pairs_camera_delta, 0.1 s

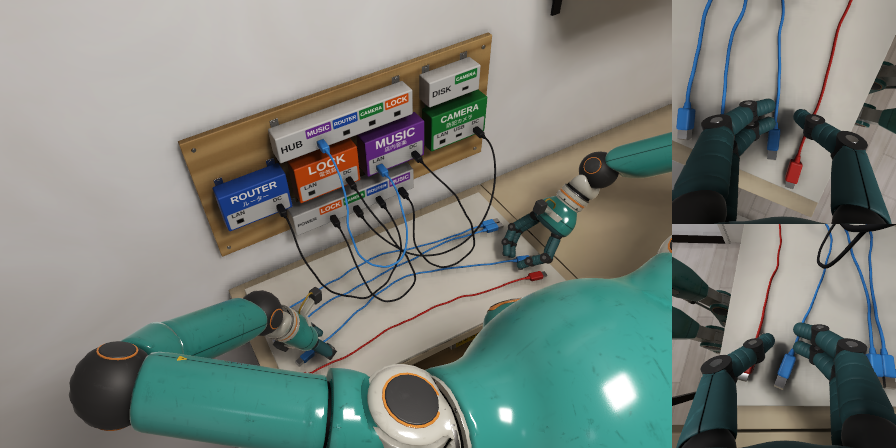R 381 69 1193, -57 74 35, -46 -64 61, 20, tips 0 -19 145, 12 18 147, -12 18 147. L -30 229 1102, 39 37 84, 71 46 -53, 20, tips 0 19 145, 12 -18 146, -12 -17 147. Base. Camera 980, -11 -69 -71

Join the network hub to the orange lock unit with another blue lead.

R: position x=+0 y=-5 z=-2 rotation rx=+3.7 ry=+5.3 rz=-5.0 grip=-1 thumb thumb_x=+0 thumb_y=+0 thumb_z=+0 index index_x=+0 index_y=+0 index_z=+0 middle middle_x=+0 middle_y=+0 middle_z=+0 | L: position x=-3 y=-3 z=-5 rotation rx=-5.2 ry=-4.2 rz=+4.9 grip=+1 thumb thumb_x=+0 thumb_y=-1 thumb_z=+0 index index_x=+0 index_y=+0 index_z=+1 middle middle_x=+0 middle_y=-1 middle_z=+0 | base forward=+0 left=+0 turn_left=+0.0
